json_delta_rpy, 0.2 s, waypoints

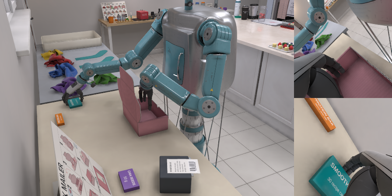R 626 -332 16, 1 -24 -97, 100 4 0, 71, tips 15 5 124, 21 92 125, 4 92 125. L 319 77 122, 0 0 -100, 6 100 0, 78, tips 15 -1 125, 21 -94 125, 4 -94 126. Base. Camera 745 1155 718, -33 -83 -44, -92 39 -3

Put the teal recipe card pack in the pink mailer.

{"right": {"position": {"x": -0.1, "y": -0.3, "z": -1.3}, "rotation": {"roll": 0.2, "pitch": -0.2, "yaw": 0.0}, "grip": 0.59, "thumb": {"thumb_x": 1.0, "thumb_y": 13.0, "thumb_z": 0.0}, "index": {"index_x": 0.0, "index_y": -9.6, "index_z": 0.9}, "middle": {"middle_x": 0.0, "middle_y": -6.0, "middle_z": 0.0}}, "left": {"position": {"x": 0.3, "y": -0.2, "z": -0.1}, "rotation": {"roll": 0.0, "pitch": -0.6, "yaw": 0.0}, "thumb": {"thumb_x": 0.2, "thumb_y": 0.0, "thumb_z": 0.0}, "index": {"index_x": 0.0, "index_y": -0.2, "index_z": 0.0}, "middle": {"middle_x": 0.1, "middle_y": 1.0, "middle_z": 0.1}}, "base": {"forward": 0.3, "left": 0.0, "turn_left": 0.0}}
